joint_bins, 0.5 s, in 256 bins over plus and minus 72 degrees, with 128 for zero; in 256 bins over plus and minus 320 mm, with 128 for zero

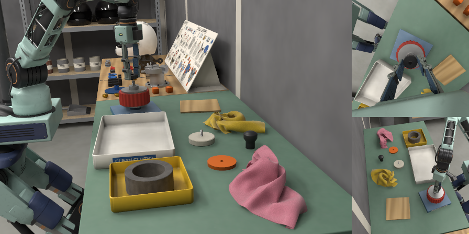R joints 50 45 101 115 -45 80 -75, 386 133 166, 0 0 -100, 65 76 0, 42. Torso joints 231. Base. Camera 378 -1388 480, 11 94 -31, 99 -12 -4

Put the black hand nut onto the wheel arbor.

128 128 127 129 127 127 128 60 128 128 128 128
